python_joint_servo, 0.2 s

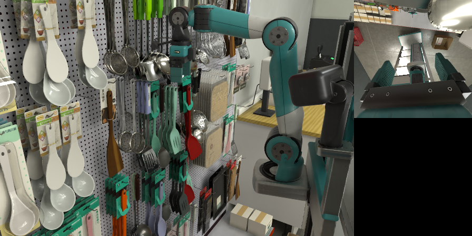R joints 6 2 87 -6 90 0, 589 -131 1455, 0 0 -100, 0 -100 0, 94. Torso joints 856. Camera 296 912 1717, 26 -89 -36, -96 -28 0
arm.servo_j([0.105, 0.039, 1.524, -0.097, 1.579, -0.009])
arm.gripper.move(0.094)
torso.move(0.856)

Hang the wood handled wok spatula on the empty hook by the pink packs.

arm.servo_j([0.105, 0.029, 1.549, -0.117, 1.536, 0.011])
